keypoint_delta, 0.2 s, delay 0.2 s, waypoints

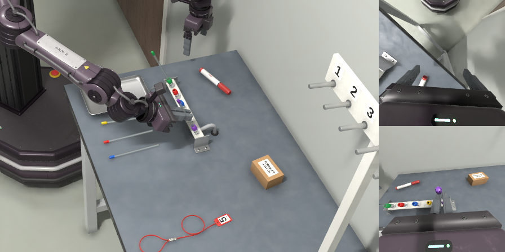R 111 1286 1192, 83 44 35, 38 1 -92, 5. L 143 1346 1576, 0 100 0, 47 0 88, 110. Camera 1409, 7 74 67, 100 -9 0

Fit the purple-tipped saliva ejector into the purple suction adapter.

R499502500495500513506501489 L499500500500500500500499500
